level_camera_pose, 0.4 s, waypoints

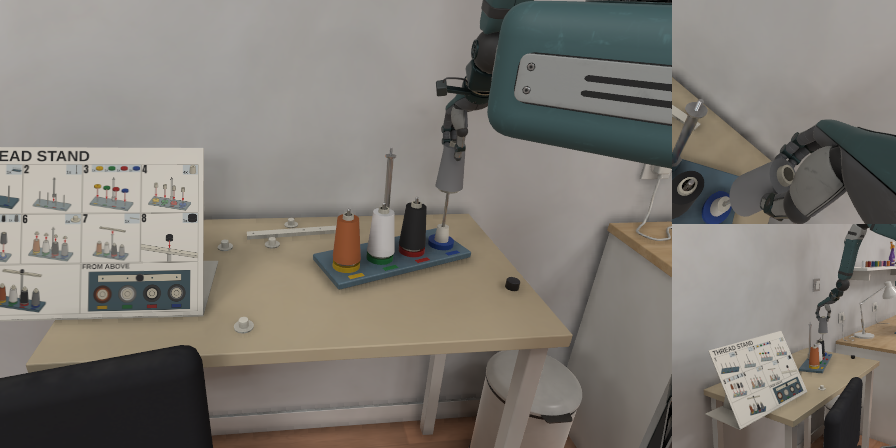R 253 287 948, 3 100 1, -5 0 100, 37, tips 15 21 124, 24 73 125, 6 73 125. Base. Camera 1309, 1 44 90, 100 -3 0
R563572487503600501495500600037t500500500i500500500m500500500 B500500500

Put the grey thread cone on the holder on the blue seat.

R563589487503600501494500600023t500510498i499495499m500495498
